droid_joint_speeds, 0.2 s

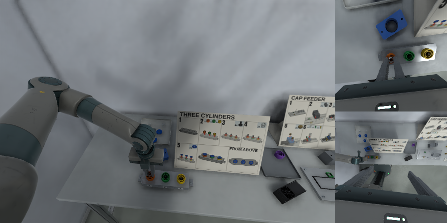R joints 145 29 -100 79 -45 115 -124, 488 -189 705, 0 0 -100, 0 -100 0, 128. L joints 85 38 -115 133 67 -73 107, 409 162 68, 0 0 -100, 13 -99 0, 17. Torso joints 830. Base. Camera 138 18 703, 73 16 -66, 22 -98 0

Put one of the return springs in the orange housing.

[0.00, 0.00, 0.00, 0.00, 0.00, 0.00, 0.00, 0.00, -0.05, -0.01, -0.01, -0.03, -0.05, 0.01, -0.01, 0.91, 0.000, 0.000, 0.000, 0.00]
